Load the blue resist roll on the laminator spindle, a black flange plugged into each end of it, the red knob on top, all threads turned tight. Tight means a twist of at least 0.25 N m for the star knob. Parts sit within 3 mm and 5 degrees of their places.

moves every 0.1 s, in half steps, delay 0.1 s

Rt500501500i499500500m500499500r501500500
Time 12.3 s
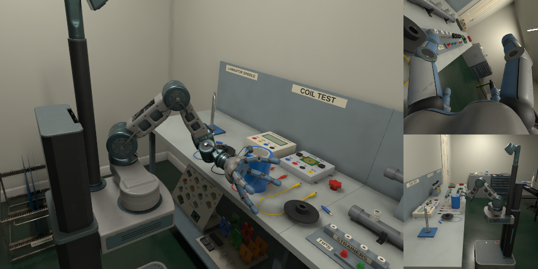C524 R561624432570507429433472431160t500407658i593500658m500593658r407500658e481569489

R511496504509496495500t500512500i488500500m500488500r512500500
R529488510527490488500
R549484514545482482500t500511499i489500499m500489499r511500499
R565484521560478478500t500511499i490500499m500490499r510500499
R574494526570478477500t500512500i489500500m500489500r511500500
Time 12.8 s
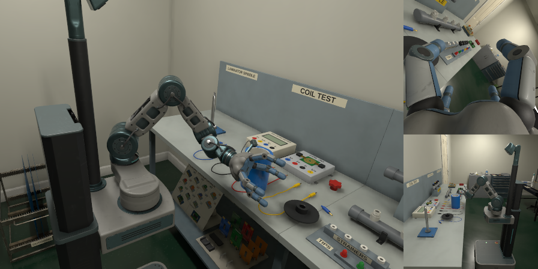C524 R569622434577515438437496422140t500421657i580500658m500580658r420500658e478564486

R581506531575478481500t500512500i488500500m500488500r512500500
R581520531578480487500t500513500i488500500m500488500r512500500
R579534528574482492500t500512500i488500500m500488500r512500500e530492467
R563538522561486498500t500512500i488500500m500488500r512500500e542498472
R547534518544490499500t500505500i489500500m500489500r511500500
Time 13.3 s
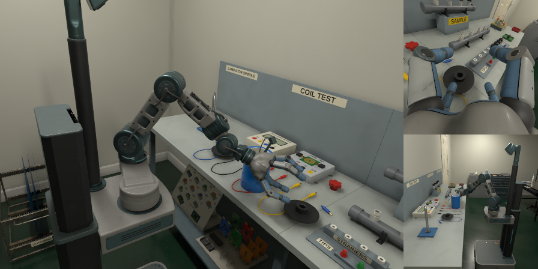C524 R589627442588536467452554431103t500441657i563500658m500563658r437500658e477558477

R525522511527494501500t500504500i495500500m500495500r505500500
R508516504t500501500i499500500m500499500r501500500
Rt500507499i492500499m500492499r508500499
R500504500t500501500i498500500m500498500r502500500
Rt500507500i489500499m500489499r511500499
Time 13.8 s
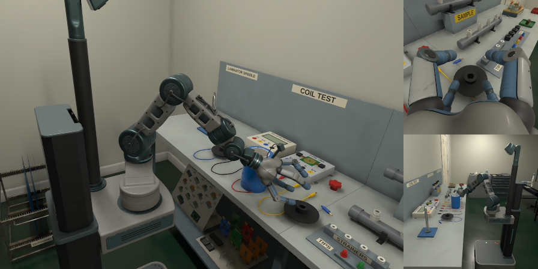C524 R594632444588541477454565439085t500449657i553500657m500553657r447500657e483559474

Rt500498500i501500500m500501500r499500500
hold
Rt500496500
R504504499
R519520494
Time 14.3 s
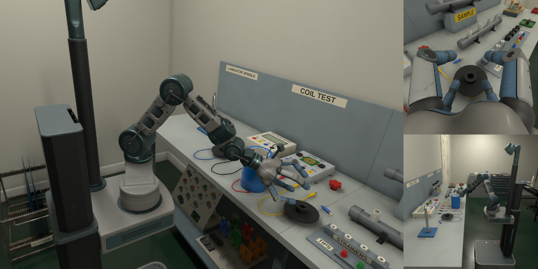C524 R594632444588541477454564439086t500447657i552500657m500552657r448500657e483559474

R533534493
R539538490
R535534492
R531532490
R528528492t500505500i495500500m500495500r505500500
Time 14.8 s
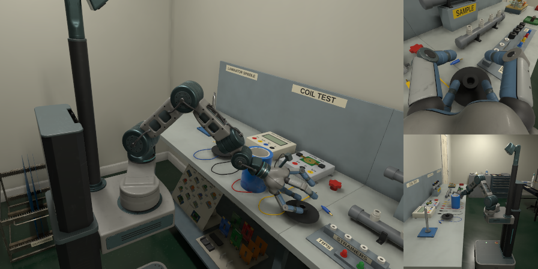C524 R603640442588541477454564439087t500447657i552500657m500552657r447500657e493565472

R515520496
R500512500t500511500i489500500m500489500r511500500
R494510502t500512500i488500500m500488500r512500500
R496510501t500512500i488500500m500488500r512500500
Rt500511500i489500500m500489500r504500500
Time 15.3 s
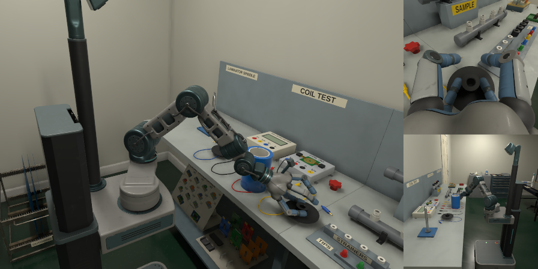C524 R605645442588541477454565439063t500460657i541500657m500541657r458500657e497568471

Rt500500499i499500499m500497499r503500499
Rt500500499i496500498m500492497r509500497
Rt500503498i491500496m500486495r515500495
Rt500506498i489500496m500484495r517500495
Rt500505498m500484495r516500495
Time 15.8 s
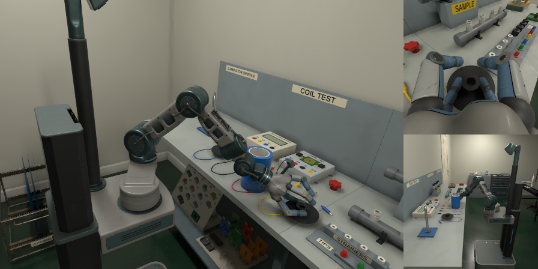C524 R605645441588541477454565439054t500467656i530500655m500539657r460500657e497568471

hold
hold
R500468500
R500434500497498500500
R500404500489492499500i501500500
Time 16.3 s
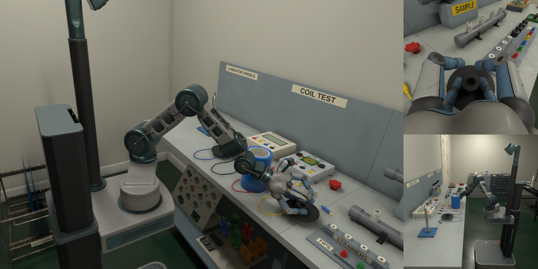C524 R605641441588541477454564439050t500470654i525500653m500539657r460500657e496567471

R499394498479484500500e447466503
R499380498466474497500
R499368498455468496500
R500362497449466493500
R502362499448466491500e470466502
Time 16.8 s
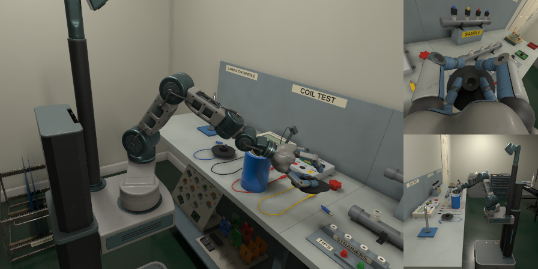C524 R604611442593533485470544415050t500470654i525500653m500539657r460500657e484558472

R495364504445466491500
R494366515444466490500
R484374534443466485500i499500500
R474386556440466482500e467482520
R465412585443470483500e457480533
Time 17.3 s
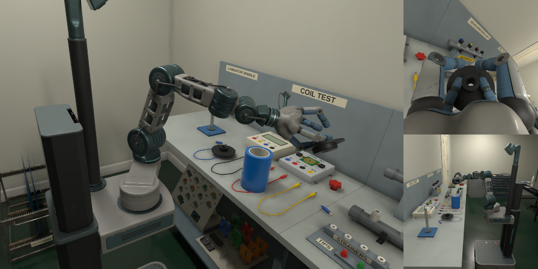C524 R602576447598520501501496400050t500470654i525500653m500539657r461500657e475551473

R459438606449474483500
R452464619455478483500
R447482623460482484500
R448494625466484484500
R448500625469486485500
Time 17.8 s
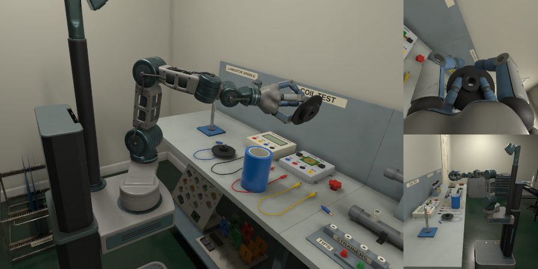C524 R590563477599508515517453413050t500470654i525500653m500539657r461500657e460548481

R448502625469488485500
R447500626469488485500
R447500626469488485500
R448500625469488485500
R448500625470490483500
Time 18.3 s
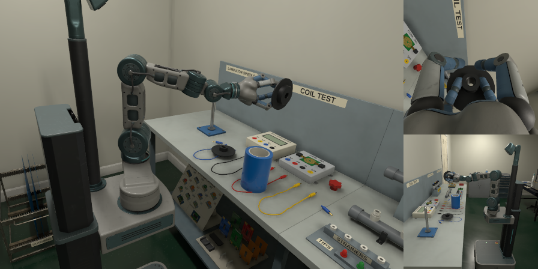C524 R576563510597499525517428433050t500470654i525500653m500539657r461500657e444547483

R447500626470490481500
R447500626470490481500
R448500625470490481500
R448500625470492481500
R448500625472492479500
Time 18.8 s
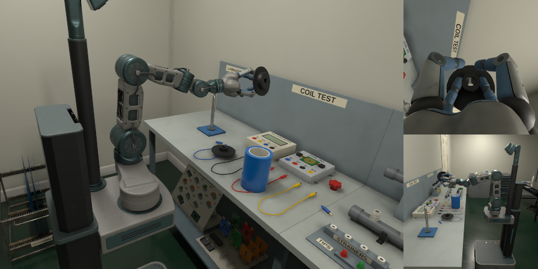C524 R562563544593491535508410456050t500470654i525500653m500539657r461500657e443547484

R448500625473492478500e510520552
R448502625473494478500e509524560
R444502623473494478500
R448502625473494478500
R450500624475496477500
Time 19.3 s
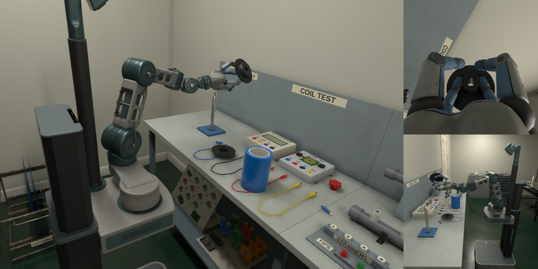C524 R547563578588483544491402480050t500470654i525500653m500539657r461500657e446552498

R448500625475496474500
R448510625474496472500
R450520621471496469500
R452538614466496463500
R459562603464496457500
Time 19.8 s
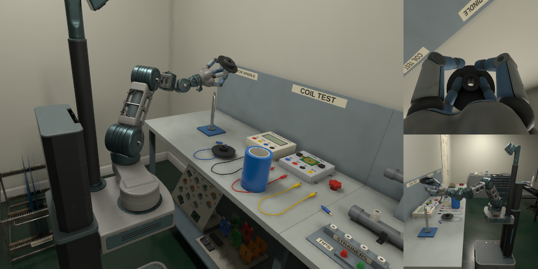C524 R534566611581474552467406504050t500470654i525500653m500539657r461500657e448562519

R471592577463498450500
R483608548465500449500e522578557
R492598522472500458500
R497574505481500471500
R503542497490500485500
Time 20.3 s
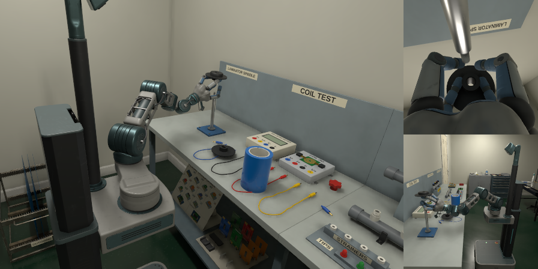C524 R527589626568460562433432529050t500470654i525500653m500539657r461500657e453581536

R503518497
hold
R499500498
hold
hold
hold
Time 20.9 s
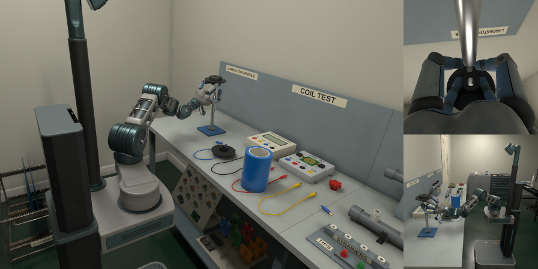C524 R527593626566459563430435531050t500470654i525500653m500539657r461500657e454584537

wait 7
R503516500
R503534500
R503546500
R500544500
R502536499
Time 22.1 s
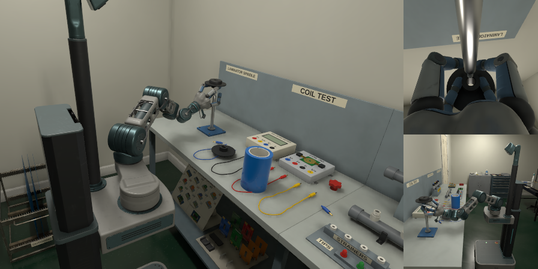C524 R528600626566460563431435531050t500470654i525500653m500539657r461500657e455589539

R503528500
R500522500
R500520500
R500522500
R502522499
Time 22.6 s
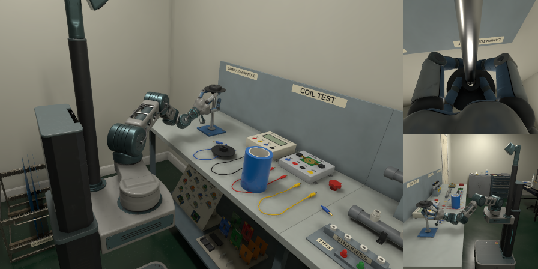C524 R528607626566459563430435531050t500470654i525500653m500539657r461500657e455596541

R500520500
R499518498
R499512498
hold
hold
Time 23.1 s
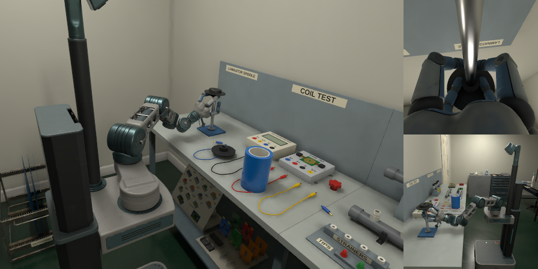C524 R528612626566459563430435531050t500470654i525500653m500539657r460500657e455600542

hold
Rt500499500i501500500m500485495r515500495
Rt500495501i507500502m500491497r509500497
Rt500489503i515500504m500500499r500500499
Rt500487503i518500504m500505500r495500500
Ri514500503m500505500
Rm500504501r497500501
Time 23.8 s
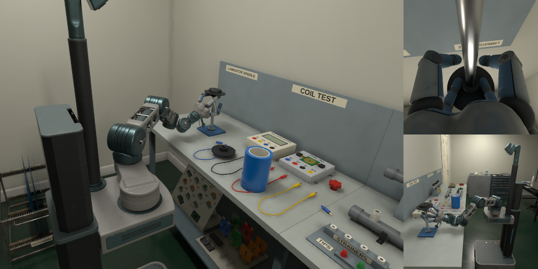C524 R528612626566460563431435531065t500458657i539500656m500543657r457500657e455600542

R500500500t500498500m500502500
hold
hold
Rr501500500
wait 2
R480504480
R458506460498500501500t500494500i506500500m500505500r495500500
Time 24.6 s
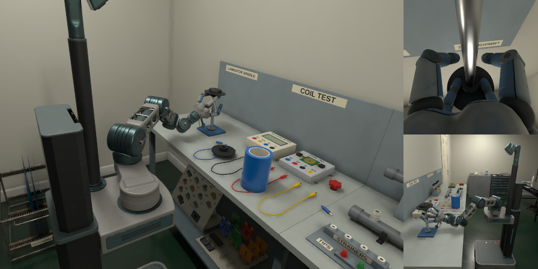C524 R528613626566459563430435531071t500455657i544500657m500545657r455500658e455600542

R441502445492500506500
R443498436489502518500t500495500i506500500m500505500r494500500
R466490413493502532500t500486500i515500500m500515500r485500500e456400448
R492484391502502546500t500475500i525500500m500526500r474500500e475378437
R522482377511506553500t500470500i534500500m500534500r466500499e490382427
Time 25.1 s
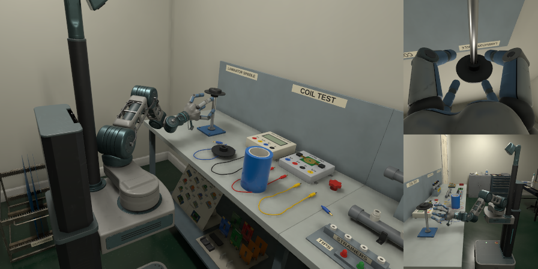C524 R516613608571475566442426535095t500442658i557500658m500557658r444500658e443586533

R536482372521510556500t500471500i528500501m500528501r470500500
R542482373527514556500i522500499m500521499r479500499
R545482373528516555500t500490499i511500499r489500499
R545482373528518555500
R545484373530520554500
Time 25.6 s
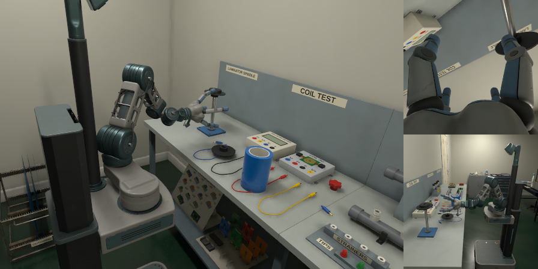C524 R526609575583501556488403520160t500407657i593500658m500592657r407500657e442559510

R543484374531522552500
R542484376533526551500
R542484376535530551500e448484408
R542484376538532551500
R540480377541538552500
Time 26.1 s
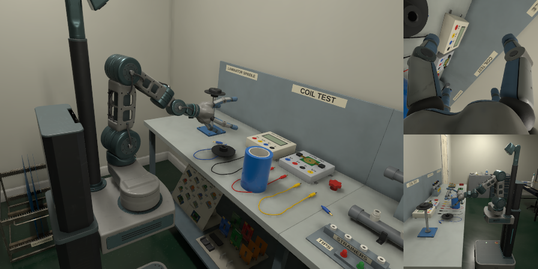C524 R537606541587527540535407485160t500407657i593500657m500593657r406500657e435547481

R544484379545544553500
R544488384548552554500
R539490385549558555500
R539492394550562552500
R538494402549564548500
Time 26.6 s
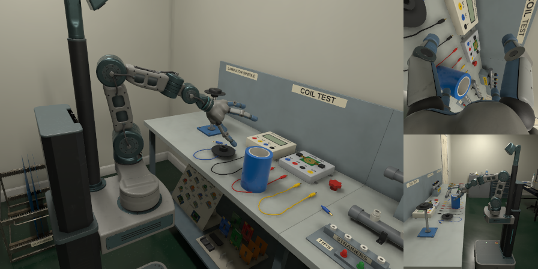C524 R547603510581555520552450431160t500406657i593500657m500593657r406500657e427548477

R534494411546568545500
R532496418543568542500
R527496433536558533500
R519498448525546523500
R508502472513526512500
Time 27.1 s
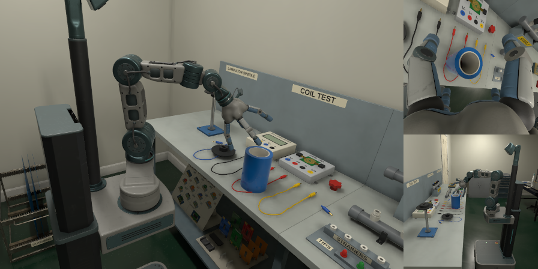C524 R555602488563577504511496401160t500406657i593500657m500593657r406500657e441547484

R504506492504508505500
hold
hold
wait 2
Ri505500498r495500498
Ri514500493r485500492
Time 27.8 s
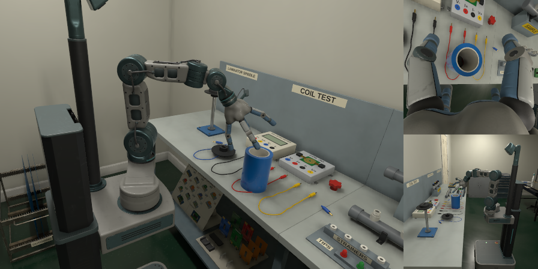C524 R556603486560580503504500400160t500406657i593500657m500593657r406500657e444547484

Ri520500489r481500489
Ri518500489r478500486
Ri514500490
Ri512500490r491500493
Ri509500493r494500494
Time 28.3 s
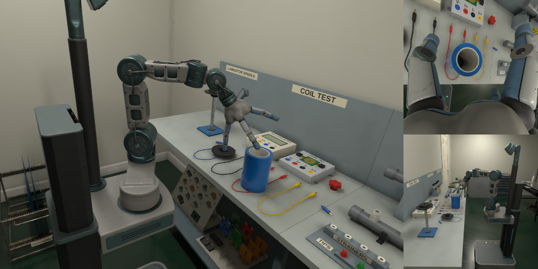C524 R556603486560580502504500400160t500406657i615500645m500593657r382500644e444547484

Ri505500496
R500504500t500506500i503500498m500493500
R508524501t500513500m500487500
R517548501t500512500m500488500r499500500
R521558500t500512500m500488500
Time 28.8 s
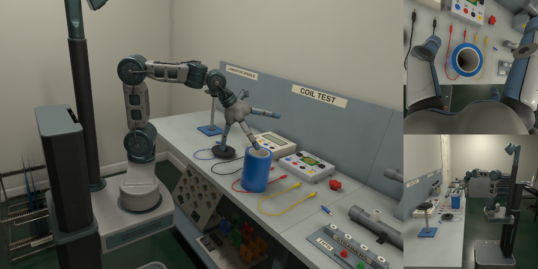C524 R556605486560580503504500400155t500413658i624500638m500587658r377500638e445547484

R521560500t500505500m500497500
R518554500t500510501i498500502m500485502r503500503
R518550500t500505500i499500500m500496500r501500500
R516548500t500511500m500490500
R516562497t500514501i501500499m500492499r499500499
